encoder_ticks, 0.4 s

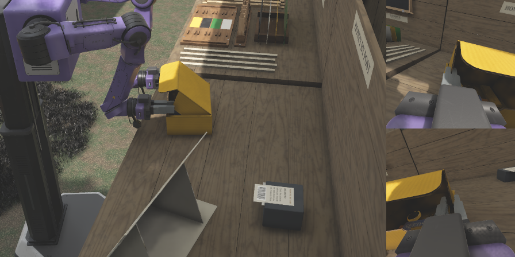R joints 96 -19 18 113 -36 148 -67, 453 -94 115, 100 -5 1, -5 -100 -1, 19. L joints 94 -7 15 113 -51 146 -69, 478 132 112, 100 -1 3, -1 -100 3, 2. Torso joints 813. Base. Camera 470 -1543 1011, 3 82 -56, 100 -4 0
3138,1831,2252,3332,1640,3736,1283,19,3123,1968,2220,3335,1468,3711,1265,2,813,0,0,2048

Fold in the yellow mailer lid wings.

3315,2054,2226,3555,1617,3335,1294,27,3122,1963,2218,3333,1468,3717,1269,0,813,0,0,2048
